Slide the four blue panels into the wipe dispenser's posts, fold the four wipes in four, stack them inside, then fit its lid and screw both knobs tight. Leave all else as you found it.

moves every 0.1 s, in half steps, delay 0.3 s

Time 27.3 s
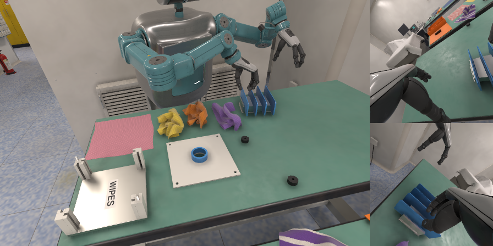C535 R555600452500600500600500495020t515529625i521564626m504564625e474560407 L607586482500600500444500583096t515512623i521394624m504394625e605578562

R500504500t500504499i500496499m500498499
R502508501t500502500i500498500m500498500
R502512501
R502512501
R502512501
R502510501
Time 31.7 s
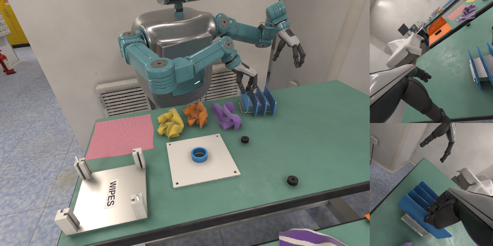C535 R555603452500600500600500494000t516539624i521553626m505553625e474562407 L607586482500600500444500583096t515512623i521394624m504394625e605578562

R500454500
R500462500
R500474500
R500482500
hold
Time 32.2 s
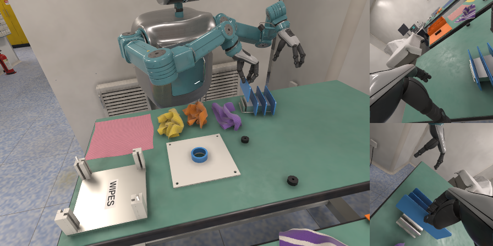C535 R555591452500600500600500494000t516539624i521553626m505554625e475555407 L607586482500600500444500583096t515512623i521394624m504394625e605578562

hold
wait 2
R494496491500502500500
R487490480500508500500
R476484460500514500500
R465478447500518500500
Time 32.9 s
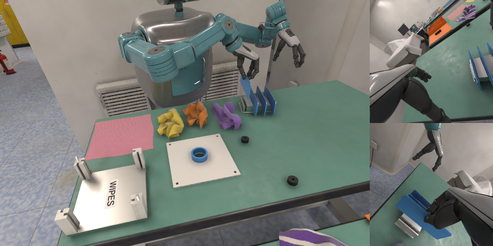C535 R555588452500600500600500494000t516539624i521553626m505554625e475552407 L607586482500600500444500583096t515512623i521394624m504394625e605578562

R454474432500522500500
R446472425500526500500
R441474421499528502500
R438480422499528502500
R436488423500526500500
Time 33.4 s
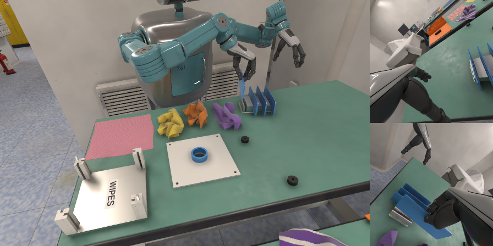C535 R548583441500600500598500481000t516539624i521553626m505554625e466550402 L607586482500600500444500583096t515512623i521394624m504394625e605578562

R433492423498524499500
R429498426497522501500
R429498426497522501500
R429498426498522499500
R429498426498522499500
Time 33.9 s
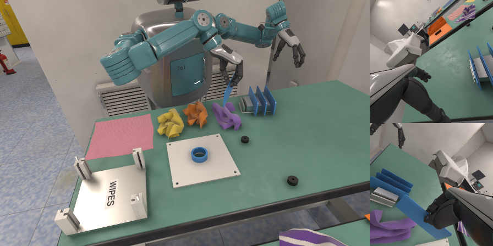C535 R531579420501600500591499458000t516539624i521553626m505554625e445548397 L607586482500600500444500583096t515512623i521394624m504394625e605578562

R429500426500524500500
R429500426500524500500
R429500426498522499500m500488493
R429498426497522501500
R429498426497522501500
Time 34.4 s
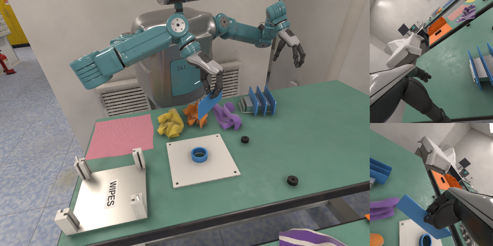C535 R512579401502600498580498440000t516539624i521553626m505554625e423550398 L607586482500600500444500583096t515512623i521394624m504394625e605578562

R429498426498524499500
R429500426498524499500
R429500426498522499500
R429500426498522499500
R429498426498524499500
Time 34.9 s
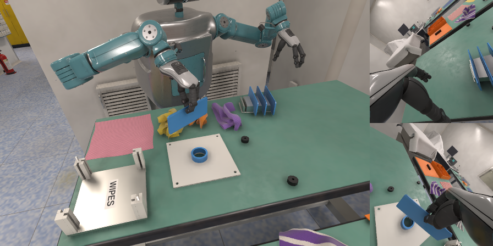C535 R493578381502600497566496425000t515539624i521553626m503553625e406552404 L607586482500600500444500583096t515512623i521394624m504394625e605578562

R429498426497524501500
R429498426498522499500
R431498427498522499500
R428500427498522499500
R429500426497524501500
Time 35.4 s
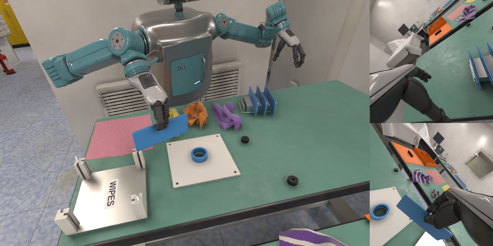C535 R474578361502600495549495413000t515539624i521553626m503553625e396552409 L607586482500600500444500583096t515512623i521394624m504394625e605578562

R429498426497524501500
R432500428498522499500e500494500
R435502432498520499500
R444508440496516500500
R457516448497512501500
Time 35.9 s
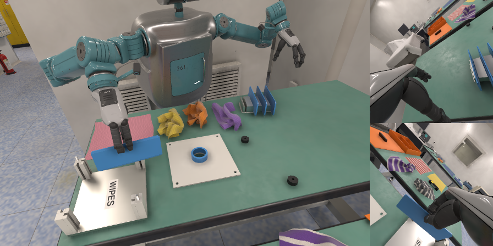C535 R455578341502600494530494405000t515539624i521553626m503553625e393553411 L607586482500600500444500583096t515512623i521394624m504394625e605578562

R469524459497508501500
R479530470498504499500
R486532477500502500500
R490526482
R496520488
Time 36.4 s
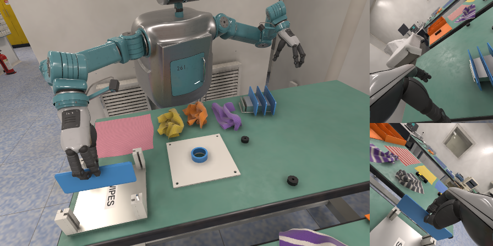C535 R442581326501600492517492402000t515539624i521553626m503553625e394553410 L607586482500600500444500583096t515512623i521394624m504394625e605578562

R495512492
R498506496
hold
hold
hold
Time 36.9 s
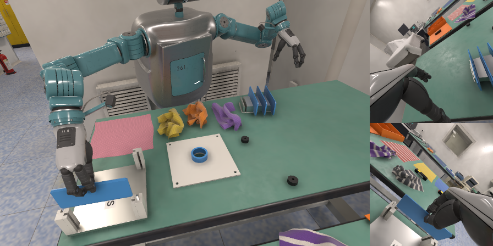C535 R439588321501600492516492402000t515539624i521553626m503553625e396554409 L607586482500600500444500583096t515512623i521394624m504394625e605578562

R500502500
R500504500t503531484
R499508497501498498500
R500510496501496498500
R502508497
R502506497
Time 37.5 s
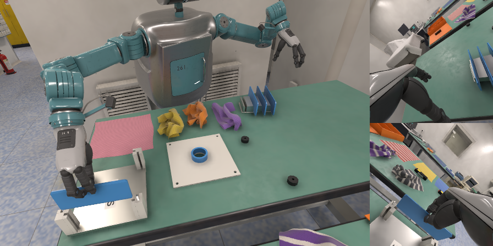C535 R439588321501600492516492402000t515539624i521553626m503553625e396554409 L607586482500600500444500583096t515512623i521394624m504394625e605578562

R501502498
hold
hold
hold
hold
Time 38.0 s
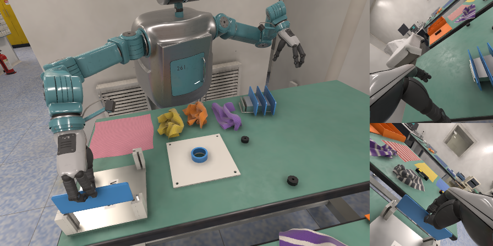C535 R440590320502600493518493402000t515539624i521552626m503553625e396555409 L607586482500600500444500583096t515512623i521394624m504394625e605578562

R500502500
R500504500
R500508500
R500510500
R500512500
R500512500
R500510500
R500510500
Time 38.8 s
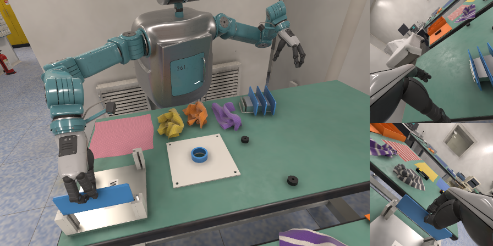C535 R440592320502600493518493402000t515539624i521552626m503553625e396555409 L607586482500600500444500583096t515512623i521394624m504394625e605578562

R500510500
R500512500
R500510500
R500510500
R499512502
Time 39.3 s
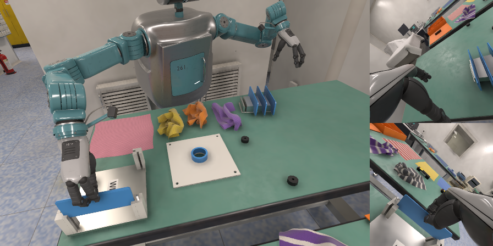C535 R440595320502600493518493402000t515539624i521552626m503553625e396556409 L607586482500600500444500583096t515512623i521394624m504394625e605578562

R499512502
R500510500
R501510498
R500512500
R500512500
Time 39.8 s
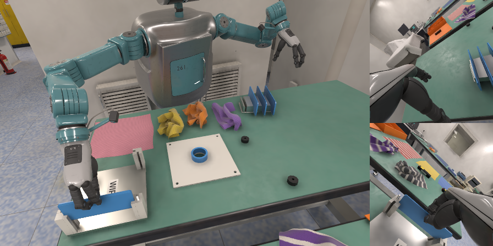C535 R439598321502600493518493402000t515539624i521552626m503553625e395557410 L607586482500600500444500583096t515512623i521394624m504394625e605578562

R500510500
R500510500
R500510500t502531485m502488493
R500510500
R500512500
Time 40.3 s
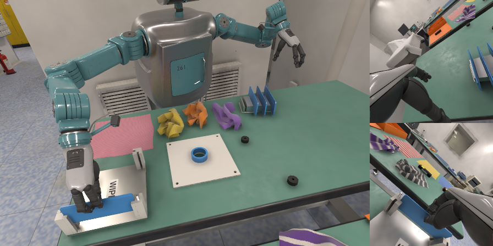C535 R440601320502600493518493402000t515539624i521552626m503553625e395558410 L607586482500600500444500583096t515512623i521394624m504394625e605578562

R500512500
R500512500
R500510500
R500510500
R500510500
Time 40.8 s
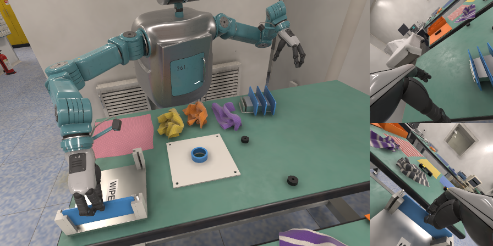C535 R440604320502600493518493402000t515539624i521552626m503553625e395558410 L607586482500600500444500583096t515512623i521394624m504394625e605578562

R500510500
R500510500
R500512500
R500512500
R500512500
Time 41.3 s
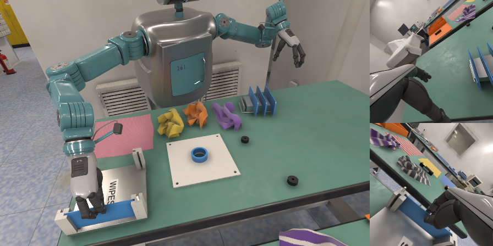C535 R440607320502600493518493402000t515539624i521552626m503553625e395559410 L607586482500600500444500583096t515512623i521394624m504394625e605578562

R500514500
R500500500
hold
R501502498
hold
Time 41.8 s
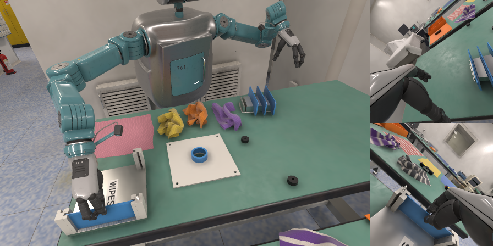C535 R440608320503600492517492402000t515539624i521552626m503553625e395560410 L607586482500600500444500583096t515512623i521394624m504394625e605578562

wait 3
R500504500
hold
R500506500
R500508500
hold
R500510500
hold
hold
R500506500t501518493i499486494m501493496
R500502500t500502500i500499500m500499500
Rt500499500i499501500m500501500
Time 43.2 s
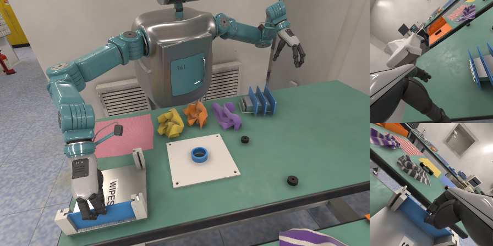C535 R440608320502600492518492402000t515539624i521552626m503553625e396560410 L607586482500600500444500583096t515512623i521394624m504394625e605578562

Rt500499500i499502500m500502500
Rt500499499i499502499m500502499
R500500500t500498500i500502500m500503500
R500492500t500494500i500509500m500506500
R500484500i500507500
R500476500t501497500m501504501
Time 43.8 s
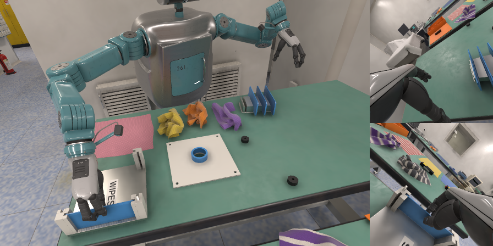C535 R440608320502600493518493402004t514536624i522555626m503555625e396560410 L607586482500600500444500583096t515512623i521394624m504394625e605578562

R500470500t501500500
R500462500m501501500
R500462500
R500474500i500499500
hold
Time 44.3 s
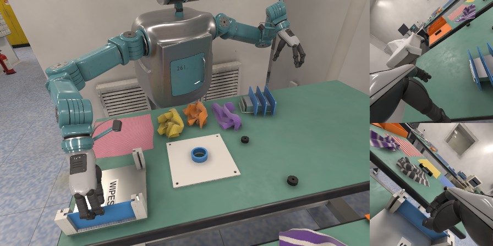C535 R440603320502600493518493402015t515531624i521562626m504562626e395559410 L607586482500600500444500583096t515512623i521394624m504394625e605578562

hold
hold
R504492505
R508480513
R518470528500496500500
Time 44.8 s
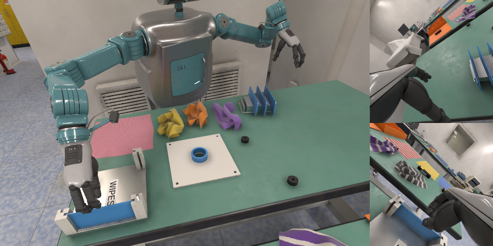C535 R440598320502600493518493402014t515532624i521561626m504562625e396557409 L607586482500600500444500583096t515512623i521394624m504394625e605578562

R529466543501492498500
R546468558503486499500
R557472570502482501500
R563480579503480502500
R567486584503478502500
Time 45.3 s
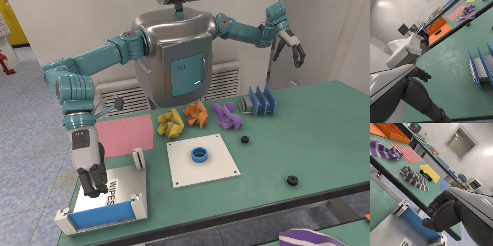C535 R445591328503600493521493403014t515532624i521561626m504562625e393556411 L607586482500600500444500583096t515512623i521394624m504394625e605578562

R569488585503476502500
R570488583503476502500
R570488583504476500500
R570488583504476500500
R569488585504478500500e519492486
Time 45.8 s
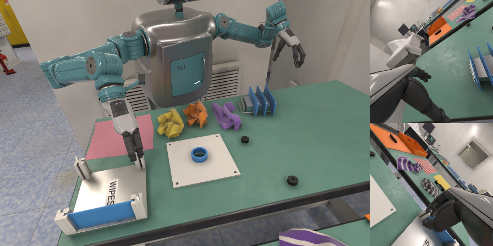C535 R462587349502600495540495409014t515532624i521561626m504562625e391555413 L607586482500600500444500583096t515512623i521394624m504394625e605578562

R570488583503478502500
R570488583503476502500
R570488583502476501500
R567488584502476501500
R570490583504478500500
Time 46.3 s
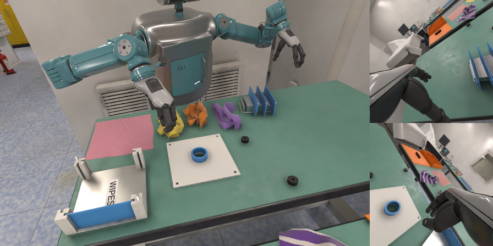C535 R480583371501600498558498419014t515532624i521561626m504562625e395554409 L607586482500600500444500583096t515512623i521394624m504394625e605578561

R574492581504478500500
R575498579502476501500
R577504576502474501500
R578508574500474500500e578496479
R580510571500476500500
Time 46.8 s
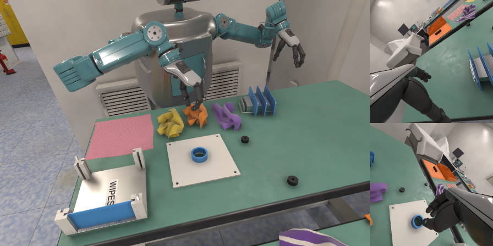C535 R499581393500600500574500433014t515532624i521561626m504562625e409553402 L607586482500600500444500583096t515512623i521394624m504394625e605578561

R582512572501476498500
R583514570501474498500
R580512571500474500500
R580512571500476500500
R582512572501476498500
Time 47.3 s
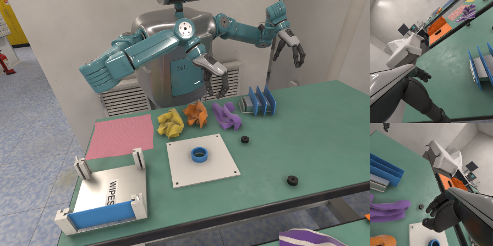C535 R520583413500600500588500452014t515532624i521561626m504562625e431553397 L607586482500600500444500583096t515512623i521394624m504394625e605578562

R582512572501474498500
R582512572501474498500
R582512572501476498500
R580514568498476499500
R570520562498478499500
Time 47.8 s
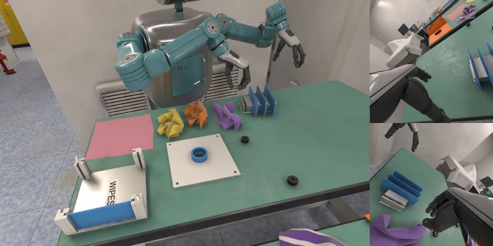C535 R542587432500600500596501473014t515532624i521561626m504562625e456554399 L607586482500600500444500583096t515512623i521394624m504394625e605578561

R561524554501482498500
R544534538501488498500
R530540527499492497500
R518544516
R511540509
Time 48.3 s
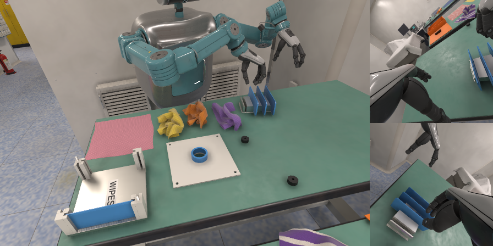C535 R561592448499600501600501492014t515532624i521561626m504562625e476556408 L607586482500600500444500583096t515512623i521394624m504394625e605578562

R505530503
R502520501
R502510501
hold
R500500500
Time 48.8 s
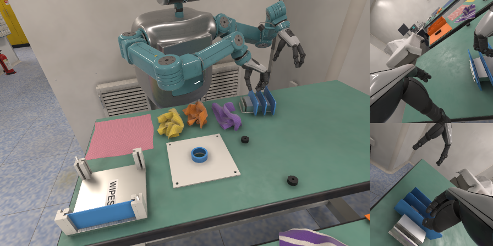C535 R565601452500600500600500495014t515532624i521561626m504562625e480561411 L607586482500600500444500583096t515512623i521394624m504394625e605578562

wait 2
R500502500
R500504500
R500508500
R500512500
R500512500
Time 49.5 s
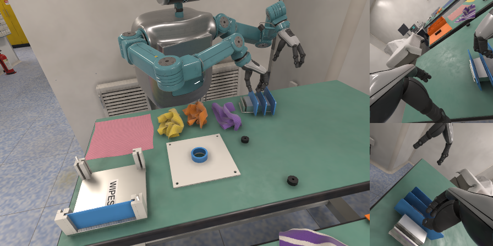C535 R565602452501600500600499495014t515532624i521561626m504562625e480562411 L607586482500600500444500583096t515512623i521394624m504394625e605578562

R500512500
R500512500
R500512500
R500510500
R500510500
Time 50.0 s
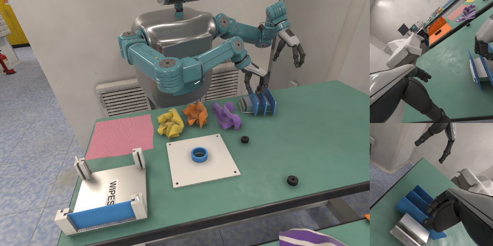C535 R565605452500600500600500495014t515532624i521561626m504562625e480564411 L607586482500600500444500583096t515512623i521394624m504394625e605578562

R500510500
R500508500
hold
hold
hold
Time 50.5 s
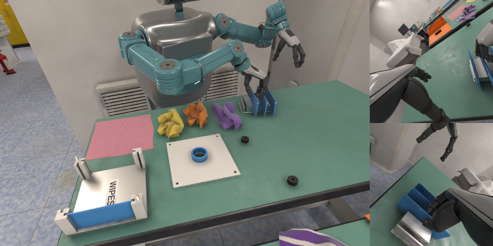C535 R565608452501600500600499495014t515532624i521561626m504562625e480565411 L607586482500600500444500583096t515512623i521394624m504394625e605578562

Rt500505500i500494500m500496501
hold
Rt500505500i500494500m500495500
Rt500505500i500493500m500494500
Rt500505500m500494500
Rt500500499i500498499m500494500
Rt501513496i499490496m500497498
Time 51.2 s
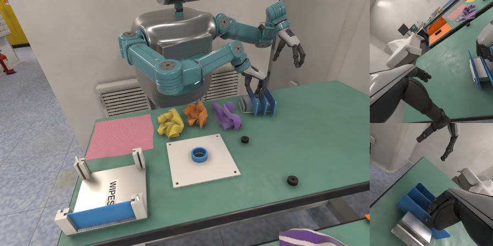C535 R565608452501600500600499494005t515536625i521556626m504558626e480565411 L607586482500600500444500583096t515512623i521394624m504394625e605578562

Rt503526488i498483492m501494495
Rt504536482i498479489m501492494
hold
Rm500493496
hold
